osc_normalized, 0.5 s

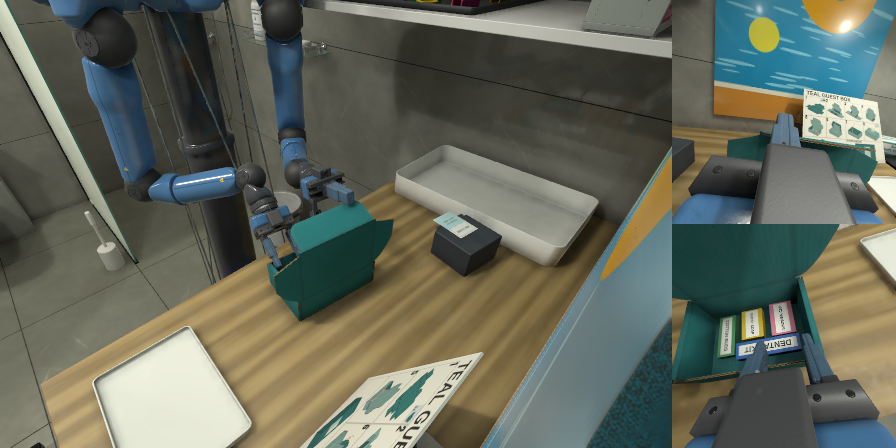R 455 -58 76, 77 -7 -64, -8 -100 0, 51. L 539 59 249, 98 -7 21, -7 -100 0, 0. Base. Camera 1010 -358 668, -61 50 -62, 63 77 0

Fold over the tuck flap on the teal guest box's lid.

[0.000, 0.000, 0.000, 0.000, 0.000, 0.000, -0.08, 0.044, -0.008, -0.275, 0.037, 0.402, -0.013, 0.91, 0.000, 0.000, 0.000]
